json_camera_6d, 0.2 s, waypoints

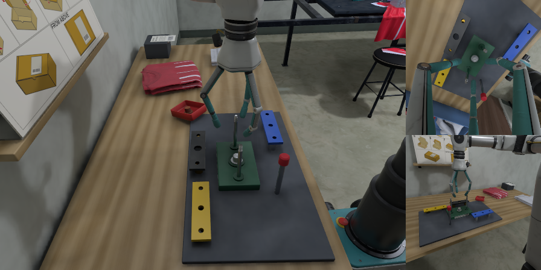R 76 -28 628, 4 77 64, 100 -2 -3, 67, tips 0 -40 199, 34 20 199, -34 20 199. Camera 542, -4 -77 -64
{"arm": {"position": [0.076, -0.028, 0.628], "rotation": [0.004, -0.637, 0.771, 0.999, -0.024, -0.026], "gripper": 0.067, "thumb": [0.000, -0.040, 0.199], "index": [0.034, 0.020, 0.199], "middle": [-0.034, 0.020, 0.199]}}

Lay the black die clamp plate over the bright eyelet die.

{"arm": {"position": [0.024, -0.049, 0.641], "rotation": [0.005, -0.639, 0.769, 0.999, -0.027, -0.029], "gripper": 0.070, "thumb": [0.000, -0.041, 0.199], "index": [0.036, 0.021, 0.199], "middle": [-0.036, 0.021, 0.199]}}
